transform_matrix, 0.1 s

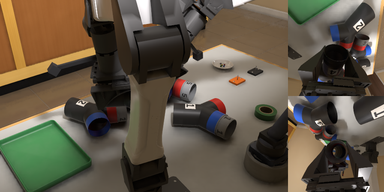R 307 107 136, 12 64 -76, -92 -22 -33, 58. L 324 273 117, 5 -16 -99, 86 -50 13, 61. Camera -314 537 545, 72 -45 -53, -53 -85 0
right matrix: 0.378 -0.918 0.122 0.307 -0.736 -0.218 0.642 0.107 -0.562 -0.332 -0.757 0.136; gripper: 0.058
left matrix: 0.511 0.858 0.055 0.324 0.852 -0.497 -0.162 0.273 -0.111 0.129 -0.985 0.117; gripper: 0.061

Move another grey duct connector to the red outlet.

right matrix: 0.373 -0.921 0.111 0.306 -0.713 -0.207 0.670 0.107 -0.594 -0.329 -0.734 0.136; gripper: 0.048
left matrix: 0.515 0.855 0.052 0.323 0.848 -0.500 -0.175 0.271 -0.123 0.134 -0.983 0.117; gripper: 0.051
